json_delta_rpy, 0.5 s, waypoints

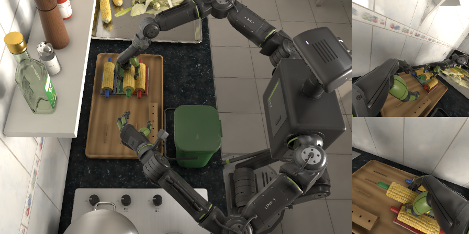R 639 -211 106, -14 44 -89, 99 8 -12, 39, tips 13 23 124, 24 77 125, 6 77 125, -10 43 56, -22 42 51. L 584 50 212, -13 -86 -49, -95 24 -18, 62, tips 15 -8 124, 24 -85 125, 6 -85 126, -10 -40 66, -21 -39 60. Base. Camera 520 642 1227, -6 -51 -86, -100 -1 7

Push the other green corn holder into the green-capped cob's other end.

{"right": {"position": {"x": 25.3, "y": -48.7, "z": -25.8}, "rotation": {"roll": -10.7, "pitch": -10.4, "yaw": 2.6}, "grip": 0.25, "thumb": {"thumb_x": 6.1, "thumb_y": 31.0, "thumb_z": -11.0}, "index": {"index_x": -1.4, "index_y": -16.4, "index_z": -3.2}, "middle": {"middle_x": -0.5, "middle_y": -15.7, "middle_z": -4.7}, "ring": {"ring_x": -0.2, "ring_y": -0.6, "ring_z": 0.4}, "little": {"little_x": 0.4, "little_y": 0.0, "little_z": 0.1}}, "left": {"position": {"x": -21.0, "y": 24.7, "z": -2.5}, "rotation": {"roll": 3.9, "pitch": 2.0, "yaw": 5.5}, "thumb": {"thumb_x": 0.1, "thumb_y": -0.5, "thumb_z": 0.0}, "index": {"index_x": 0.0, "index_y": 0.8, "index_z": 0.8}, "middle": {"middle_x": 0.0, "middle_y": -0.2, "middle_z": 0.0}, "ring": {"ring_x": 0.4, "ring_y": 0.3, "ring_z": -0.8}, "little": {"little_x": 0.3, "little_y": 0.1, "little_z": 0.0}}, "base": {"forward": 0.0, "left": 0.1, "turn_left": 0.0}}
